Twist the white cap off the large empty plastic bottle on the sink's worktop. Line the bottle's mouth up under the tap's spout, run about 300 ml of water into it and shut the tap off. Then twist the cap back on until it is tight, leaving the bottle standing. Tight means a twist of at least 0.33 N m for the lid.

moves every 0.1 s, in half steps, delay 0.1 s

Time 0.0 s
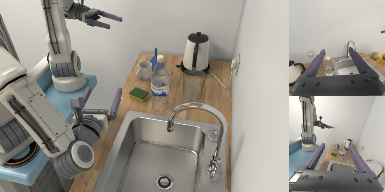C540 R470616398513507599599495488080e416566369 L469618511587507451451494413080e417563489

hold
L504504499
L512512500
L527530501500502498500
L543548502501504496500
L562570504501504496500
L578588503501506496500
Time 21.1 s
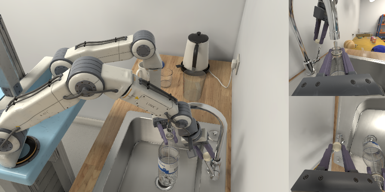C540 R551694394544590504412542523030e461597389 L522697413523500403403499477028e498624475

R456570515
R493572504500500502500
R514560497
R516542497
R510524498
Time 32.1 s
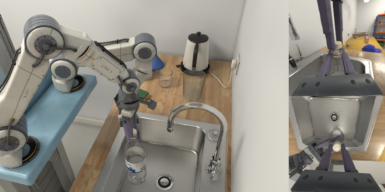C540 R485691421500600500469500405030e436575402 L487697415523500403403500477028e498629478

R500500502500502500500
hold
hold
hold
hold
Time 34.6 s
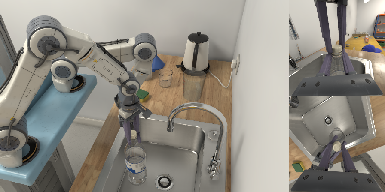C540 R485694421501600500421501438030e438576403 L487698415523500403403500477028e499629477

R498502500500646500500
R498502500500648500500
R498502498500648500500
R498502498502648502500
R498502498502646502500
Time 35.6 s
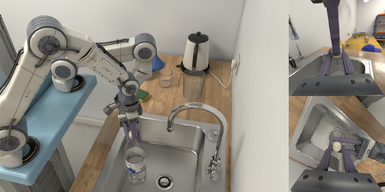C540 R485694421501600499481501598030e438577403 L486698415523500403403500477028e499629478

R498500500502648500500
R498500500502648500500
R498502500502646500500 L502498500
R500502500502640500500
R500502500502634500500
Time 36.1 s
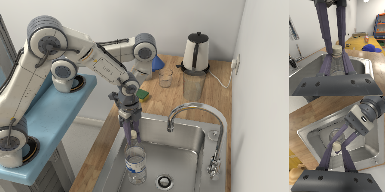C540 R485694421501600499574500567030e438577403 L486698415523500403403501477028e499629478

R498502500502618500500
R498500500502602500500
R498500500500582500500
R498500500500564500500
R500500502500548500500
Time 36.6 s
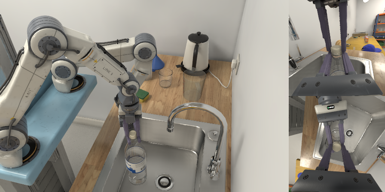C540 R485694421501600499600499494030e438577403 L486698415522500403403501478028e498629478

R500500502502536500500
R500500500502524500500
hold
hold
hold
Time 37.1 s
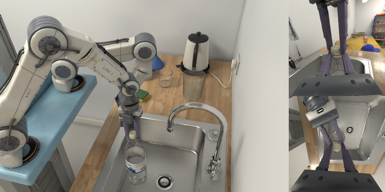C540 R485694421501600499596499473030e438577403 L486698415521500402402501479028e498629478

hold
R498500500500504502525
hold
hold
hold
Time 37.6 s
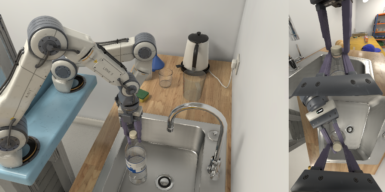C540 R485694421500600500596500471055e438577403 L487698415523500403403501477028e498629478

R500494502
R500484502
R499464496500500498500
R498440488499500496500
R489424465500500488507
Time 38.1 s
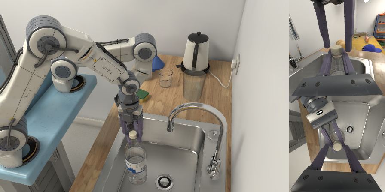C540 R485692422500600500596500470055e437576403 L487698415523500403403501477028e499629477

R479420435498500480500
R469422406498500472506 L501494504
R466426389497500466500 L504486509
R462428381497500464506 L508470521
R460430381497500462500 L515450536
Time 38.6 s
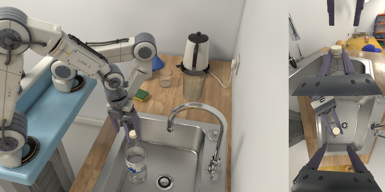C540 R481677408515599499594486470068e418566393 L487697415523500403403501477028e498628478

R461434387497500464504 L523428553
R466440399498500468500 L529408566
R474452418497500474500 L535396575
R480464439497500482500 L538390580
R488478462498500488500 L539388584
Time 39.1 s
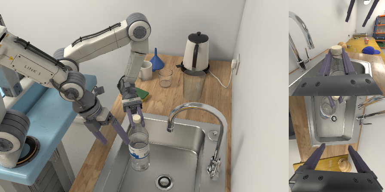C540 R474664386538592498588463471078e390562385 L492683426523501403403500477028e491610490

L538390588500498498500
L541398594500492498500
L545410605499484496500
L549428615497474496500
L551448626498464498500
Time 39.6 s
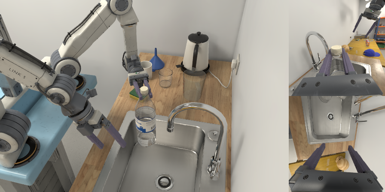C540 R472661382543590498586458471078e384562386 L500662444526501403403500474028e473588500

R498500500 L552468630498458498500
L551482633498454498500
L551492633500452498500
L549496633498450500500
L548498631500450500500
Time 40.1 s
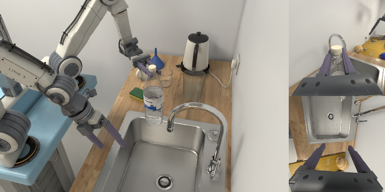C540 R472661382543590498586458471078e384562386 L510655470552500414414501448028e461585511

L546498630500450500500
L542502618500454500500
L534508601498462500500
L525520577498472498500
L516534550498480500500
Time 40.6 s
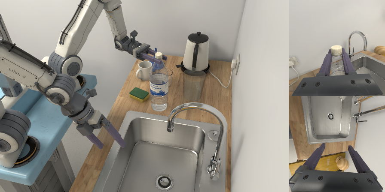C540 R472661382543590498586458471078e384562386 L519655495577500436436501423028e456586519

L510540529
L504538511
L501528504500498500500
L500516500
hold
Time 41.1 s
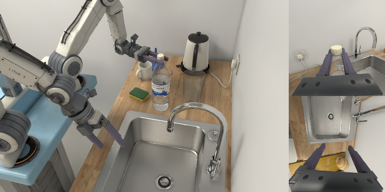C540 R472661382543590498586458471078e384562386 L522663502582500443443500418028e458592524

hold
hold
L500500500
L500502500500500500532
hold
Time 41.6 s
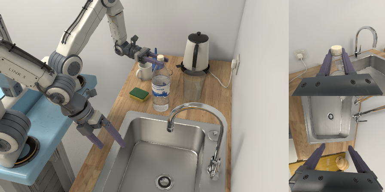C540 R472661382543590498586458471078e384562386 L522664502582500443443501418028e458592525

L498502500
hold
L498502500500500500504
L491498506
L480494512500500500511
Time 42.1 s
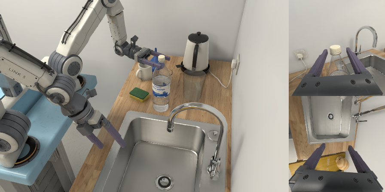C540 R472661382543590498586458471078e384562386 L522664502582500443443501418064e458593525

L461486528500500502500
L443478540503500504505
L432460548509500513500
L430442548517500523500
L441434540520500529500
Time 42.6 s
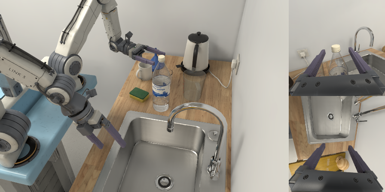C540 R472661382543590498586458471078e384562386 L514661507582502443443500418080e450589527

L453438532520500529500
L469454520517500523500
L482466514511500516500
L491480506506500509500
L496490503503500505500
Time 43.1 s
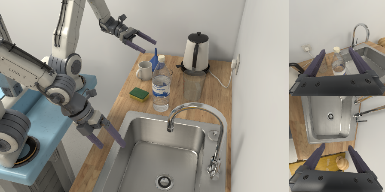C540 R472661382543590498586458471078e384562386 L504650514580523445443501418080e436573513

L498496502
hold
L500500500
hold
hold
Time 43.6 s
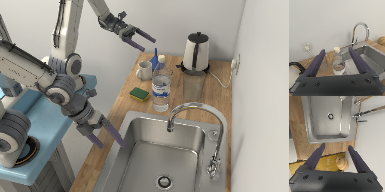C540 R472661382543590498586458471078e384562386 L504648514579526445443500418080e435572511

hold
hold
hold
hold
hold
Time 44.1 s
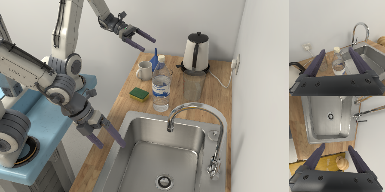C540 R472661382543590498586458471078e384562386 L504648514579526445443500418080e435572511

hold
hold
hold
hold
hold
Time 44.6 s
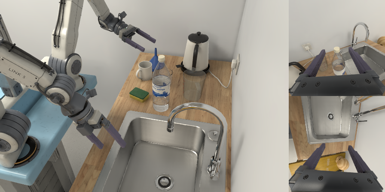C540 R472661382543590498586458471078e384562386 L504648514579526445443500418080e435572511

hold
hold
hold
hold
hold
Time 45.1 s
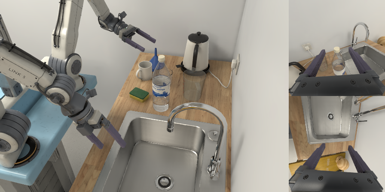C540 R472661382543590498586458471078e384562386 L504648514579526445443500418080e435572511

done
